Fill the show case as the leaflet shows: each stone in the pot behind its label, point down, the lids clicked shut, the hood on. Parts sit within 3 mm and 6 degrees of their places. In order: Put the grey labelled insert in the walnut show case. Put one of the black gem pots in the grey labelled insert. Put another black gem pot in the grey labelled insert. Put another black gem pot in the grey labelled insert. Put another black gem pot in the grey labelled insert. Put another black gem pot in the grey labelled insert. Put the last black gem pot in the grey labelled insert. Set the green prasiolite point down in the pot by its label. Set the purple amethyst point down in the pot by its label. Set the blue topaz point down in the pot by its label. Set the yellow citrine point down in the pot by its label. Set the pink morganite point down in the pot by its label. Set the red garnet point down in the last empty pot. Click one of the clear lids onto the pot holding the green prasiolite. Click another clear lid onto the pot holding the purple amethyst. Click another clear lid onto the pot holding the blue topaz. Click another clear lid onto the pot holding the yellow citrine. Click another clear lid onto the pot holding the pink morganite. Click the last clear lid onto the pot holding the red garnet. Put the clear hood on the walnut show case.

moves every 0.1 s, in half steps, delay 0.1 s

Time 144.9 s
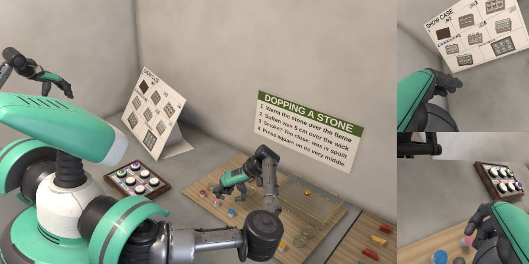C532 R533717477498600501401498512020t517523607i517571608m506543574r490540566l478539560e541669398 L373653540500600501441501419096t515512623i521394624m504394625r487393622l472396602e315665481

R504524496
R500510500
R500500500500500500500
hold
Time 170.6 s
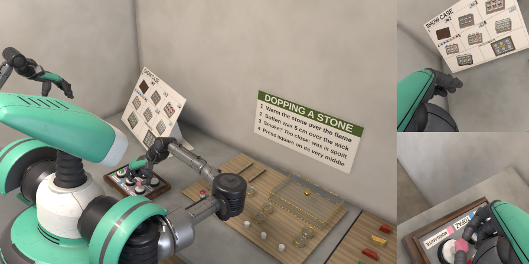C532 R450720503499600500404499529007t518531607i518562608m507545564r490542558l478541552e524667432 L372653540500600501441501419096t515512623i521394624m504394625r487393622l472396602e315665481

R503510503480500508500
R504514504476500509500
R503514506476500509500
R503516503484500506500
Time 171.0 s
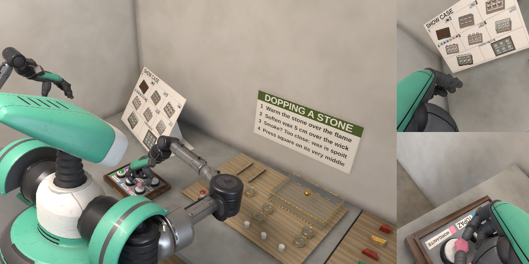C532 R450722503495599488404498530007t518531607i518562608m507545564r490542558l478541552e521670434 L372653540500600501441501419096t515512623i521394624m504394625r487393622l472396602e315665481

R500518500
hold
hold
R500500500
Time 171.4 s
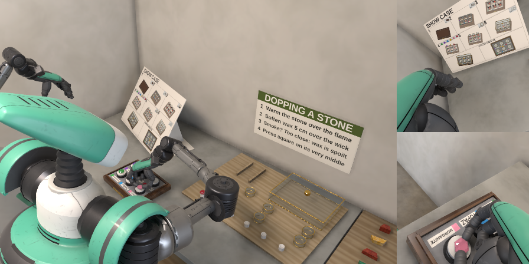C532 R450725503492598481405498530007t518531607i518562608m507545564r490542558l478541552e519673436 L372653540500600501441501419096t515512623i521394624m504394625r487393622l472396602e315665481

hold
hold
hold
Rt500502499i500498499
Rt501500500i500499500
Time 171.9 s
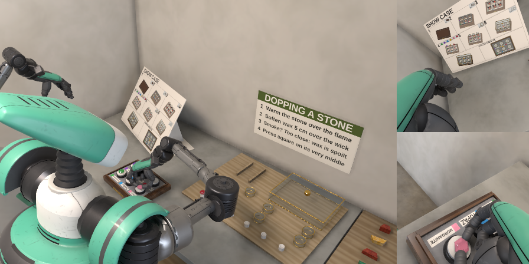C532 R450725503492598481405498530007t518531607i518562608m507545564r490542558l478541552e519673436 L372653540500600501441501419096t515512623i521394624m504394625r487393622l472396602e315665481

Rt500499500i500501500
Rt500498500i500502500
Rt500497500i500503500
Rt500496500i500503500
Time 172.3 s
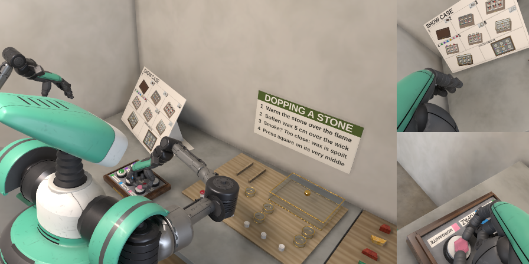C532 R450725503492598481405498530009t518530606i518563608m507545564r490542558l478541552e519673436 L372653540500600501441501419096t515512623i521394624m504394625r487393622l472396602e315665481

Rt499494501i499507500m500499504r500500502l500499502
Rt499495500m500500506l501498503
Rm500500506r500499506l500499505
Rm500500505
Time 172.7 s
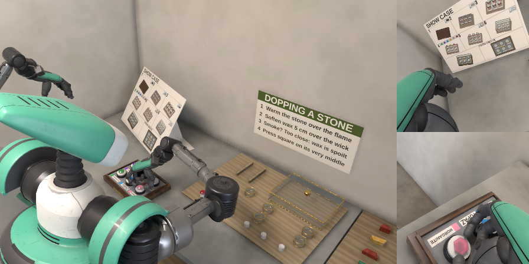C532 R450725503492598481405498530018t517524607i517569608m507544568r490542559l479540554e519673436 L372653540500600501441501419096t515512623i521394624m504394625r487393622l472396602e315665481

Rm500499504r500500503l500500503
Rr500500502
Rl501500502
hold
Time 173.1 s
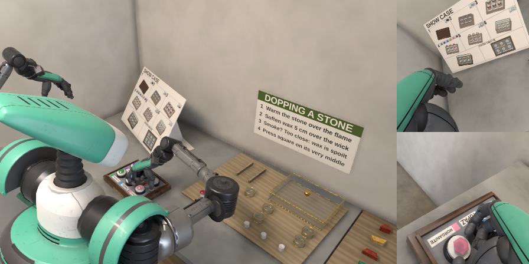C532 R450725503492598481405498530019t517523607i517571608m507543574r490541565l479539559e519673436 L372653540500600501441501419096t515512623i521394624m504394625r487393622l472396602e315665481

Rr500499501
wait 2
R500482500
R501462499
R507452499e507470499
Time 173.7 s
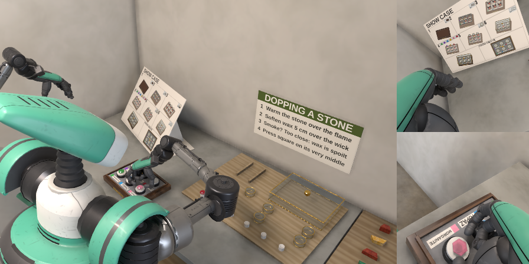C532 R450722503492598481405498530019t517523607i517571608m507543574r490540566l479539560e519673436 L372653540500600501441501419096t515512623i521394624m504394625r487393622l472396602e315665481

R517454498
R540460499501500499500
R564468499506498497500
R585478498507498496500
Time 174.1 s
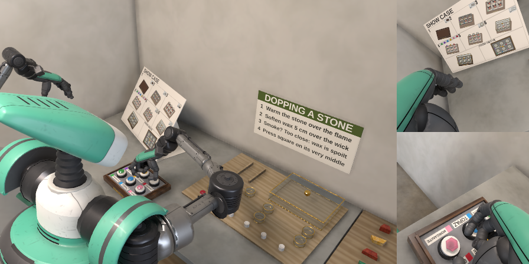C532 R456713503493598483405498530019t517523607i517571608m507543574r490540566l479539560e522667434 L372653540500600501441501419096t515512623i521394624m504394625r487393622l472396602e315665481

R599486496509498498500
R605490496510498496500e533494459
R605496496510496496500e529492463
R605500496510496496500e524498464
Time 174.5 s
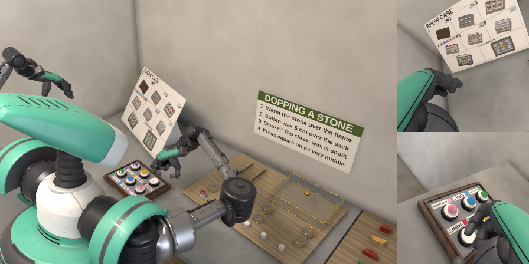C532 R477710502495599490404498528019t517523607i517571608m507543574r490540566l479539560e529666426 L373653540500600501441501419096t515512623i521394624m504394625r487393622l472396602e315665481

R604506495510498496500e521500470
R599512496507498496500
R591520496507498496500
R572528496507498496500
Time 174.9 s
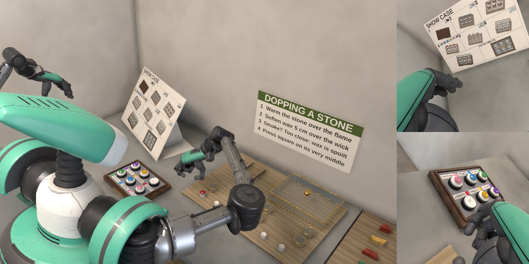C532 R499712501497600497403498526019t517523607i517571608m507543574r490540566l479539560e534666419 L372653540500600501441501419096t515512623i521394624m504394625r487393622l472396602e315665481

R552536498506498497500
R530538500
R511534501
R500520500
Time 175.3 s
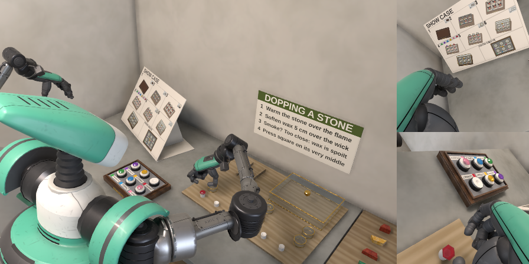C532 R509720501498600500403499525019t517523607i517571608m507543574r490540566l479539560e535670416 L373653540500600501441501419096t515512623i521394624m504394625r487393622l472396602e315665481

hold
hold
hold
R501514501
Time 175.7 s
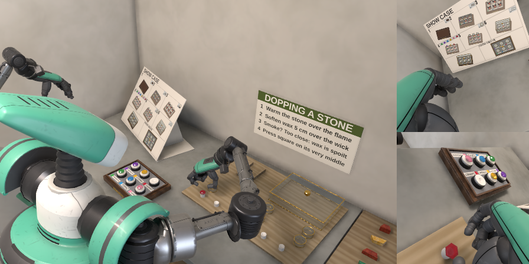C532 R509722501499600500403499525019t517523607i517571608m507543574r490540566l479539560e534671417 L372653540500600501441501419096t515512623i521394624m504394625r487393622l472396602e315665481

R501530501t500503500i500497500
R500536500501498499500t500505500i500494500
R500530500i501494500e499506499
R500518500501500501500t500503500i501494500
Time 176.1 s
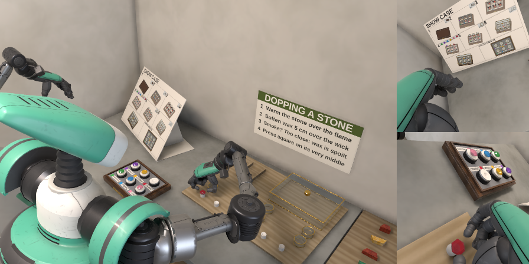C532 R509728501499600500403499524014t517526607i517567608m507543574r490540566l479539560e534673417 L373653540500600501441501419096t515512623i521394624m504394625r487393622l472396602e315665481

R500504500i501494500
Rt500502500i500494500
Rt500503500i500500499
Rt500504500
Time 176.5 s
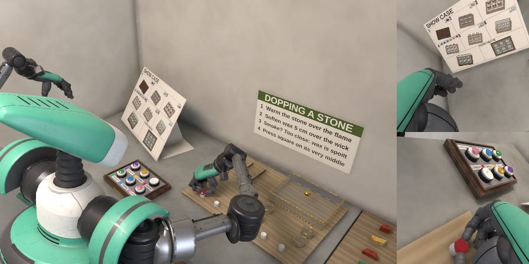C532 R509729502498600501403498524008t517529607i518561609m507543574r490540566l479539560e534674417 L372653540500600501441501419096t515512623i521394624m504394625r487393622l472396602e315665481

Rt500502500i500498499
Rt501500499i501495499l500500499
Rt501501498i501493498m500500497r500500497l500500497
hold
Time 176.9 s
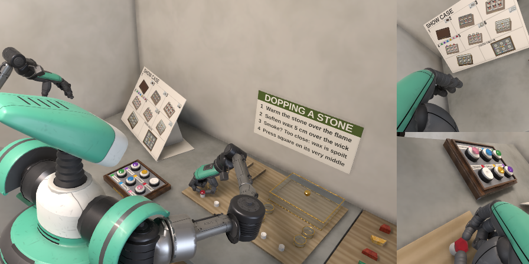C532 R509729502498600501403498524007t517530607i518562608m507543574r490540566l479539559e534674417 L372653540500600501441501419096t515512623i521394624m504394625r487393622l472396602e315665481

Rt500503498m500500497r500500497l501500497
Rm500500497r500500497l501500498
Rm500500497l500500498
R501498499m500500497r500500497l500500498
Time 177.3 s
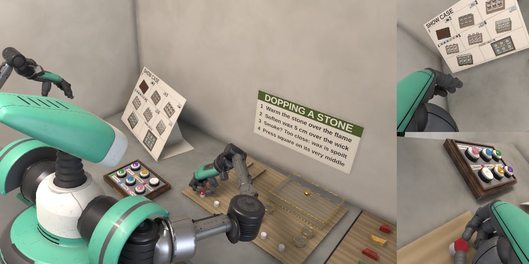C532 R509729501499600501403498524007t518531606i518561608m507543569r491540561l479539556e534674417 L372653540500600501441501419096t515512623i521394624m504394625r487393622l472396602e315665481

R501480499
R500460500m500500497r499501498l500501498
R493444501
R484440504
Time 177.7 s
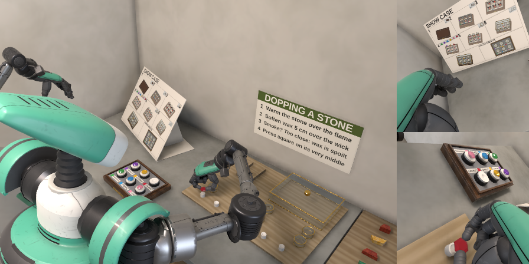C532 R509723501499600501403498524007t518531606i518562609m507543566r490540559l479540553e534672416 L373653540500600501441501419096t515512623i521394624m504394625r487393622l472396602e315665481

R469446507m500501499r500501499l500501499
R450458513500502500500e495478515
R430468518e491480519
R414478522500504500500e486486526
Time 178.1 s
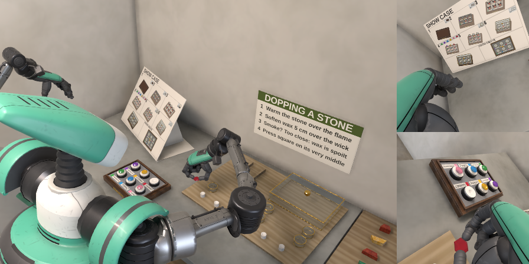C532 R501713504499600501403499525007t518531606i518562609m507544564r490541558l478541552e534668418 L373653540500600501441501419096t515512623i521394624m504394625r487393622l472396602e315665481

R401488522
R396496525500504500500
R394504526
R398512525500502500500e466502542
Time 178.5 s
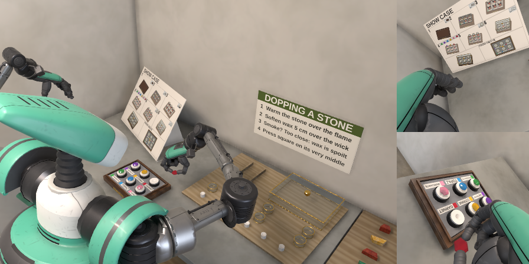C532 R480711509499600501404499528007t518531606i518562609m507544564r490541558l478541552e530666425 L372653540500600501441501419096t515512623i521394624m504394625r487393622l472396602e315665481

R414522519501502501500e469502537
R436528516501502501500
R463534510
R484534504500502500500
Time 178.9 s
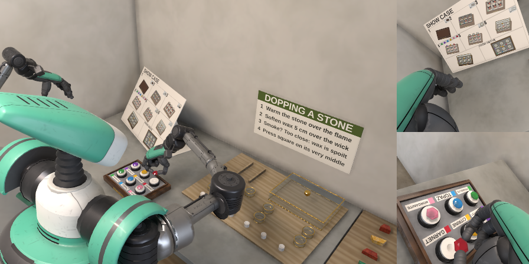C532 R463716513499600501404499529007t518531606i518562609m507544564r490541558l478541552e523667433 L372653540500600501441501419096t515512623i521394624m504394625r487393622l472396602e315665481

R497522500
Rt498502498r500501500
hold
hold
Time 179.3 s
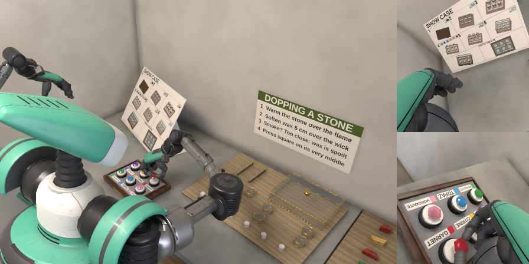C532 R462720513499600500404499529007t518531606i518562609m507544564r490542558l478541552e521669434 L373653540500600501441501419096t515512623i521394624m504394625r487393622l472396602e315665481

R500508503
R500518506
R500522506
R500520503
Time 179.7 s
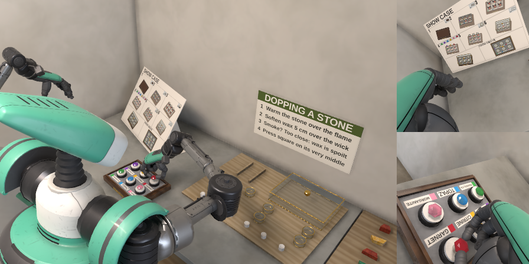C532 R462722514499600500404499529007t517531606i518562609m507544564r490542558l478541552e521670435 L372653540500600501441501419096t515512623i521394624m504394625r487393622l472396602e315665481

R500512500
hold
hold
R500500500t500501499i501496498
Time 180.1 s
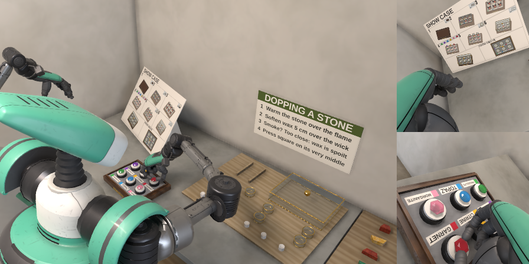C532 R462725514499600501404499529007t517531606i518562609m507544564r490542558l478541552e520672435 L372653540500600501441501419096t515512623i521394624m504394625r487393622l472396602e315665481

Rt500501500i500499500
Rt500499500i500501500
Rt500498500i500502500
Rt500497501i500503500
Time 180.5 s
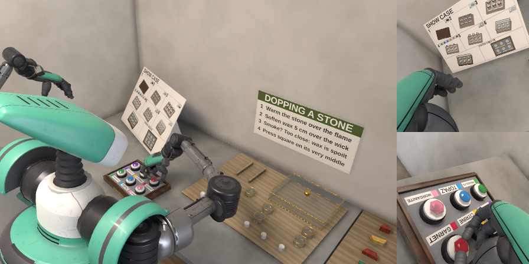C532 R462725514499600501404499529008t517530606i518562609m507544564r490542558l478541552e520672435 L372653540500600501441501419096t515512623i521394624m504394625r487393622l472396602e315665481

Rt500497500i500504500
Rt499493501i499508499m500499505r500500503l500499503
Rt499495500i499506499m500499507r500499504
Rm500499507r500499503l500500503
